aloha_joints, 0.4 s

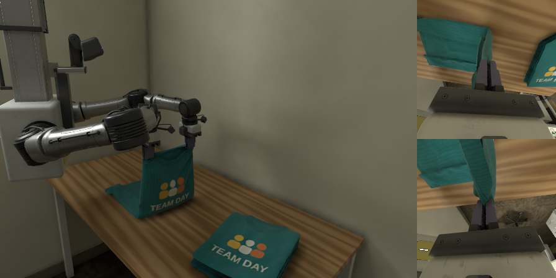R joints 112 43 -101 125 107 -82 54, 402 -146 290, -2 5 -100, 42 -91 -5, 4. L joints 101 0 -96 61 98 -93 -94, 601 -54 288, 4 8 -100, 42 -90 -5, 4. Torso joints 275. Base. Camera 286 -1232 690, 31 91 -29, 95 -31 3
[1.763, -0.004, -1.671, 1.065, 1.715, -1.626, -1.648, 0.04, 1.951, 0.750, -1.770, 2.176, 1.864, -1.425, 0.947, 0.04, 0.275, 0.000, 0.000, 0.000]

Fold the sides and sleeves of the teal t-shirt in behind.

[1.731, 0.177, -1.645, 1.334, 1.675, -1.514, -1.551, 0.04, 1.947, 0.614, -1.794, 2.221, 1.793, -1.424, 1.121, 0.04, 0.275, 0.000, 0.000, -0.001]
